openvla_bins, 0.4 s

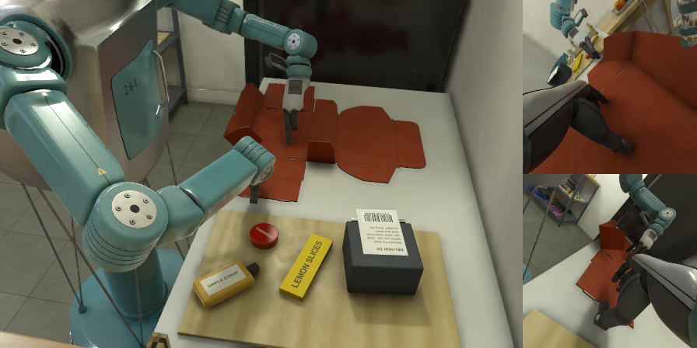R -8 31 1009, 4 68 73, 18 -73 66, 26, tips 16 18 107, 16 75 107, 6 43 74. L 78 -120 1199, 2 77 63, 12 -63 77, 58, tips 15 2 125, 15 -98 126, 6 -44 72. Base. Camera 675, -1 -78 -63

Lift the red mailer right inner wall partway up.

131 134 141 128 127 127 70 128 128 128 128 128 128 128 128 128 128 128 128 128 128 128 166 128 128 128 128 128 128 128 128 128 128 128 128
